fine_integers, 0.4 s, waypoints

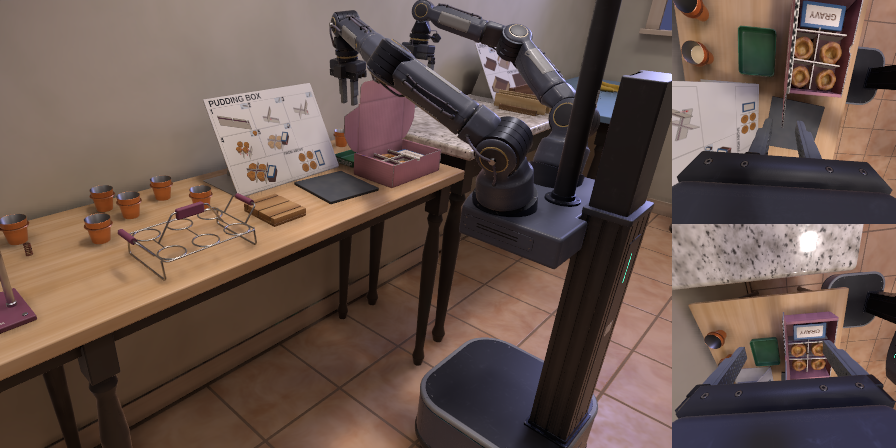R 615 -160 278, 0 11 -99, -100 0 0, 110. L 614 158 253, -1 -11 -99, -100 0 1, 32. Base. Camera -488 1312 598, 63 -64 -44, -70 -71 3
61479,-16029,27838,-21702,21646,1157,11000,61381,15793,25302,21658,-21566,1059,3249,0,0,0

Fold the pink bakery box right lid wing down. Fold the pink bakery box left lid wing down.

61574,-15922,26601,-21709,21648,1159,7297,61482,15661,24732,21683,-21538,1038,2822,-2,-19,0
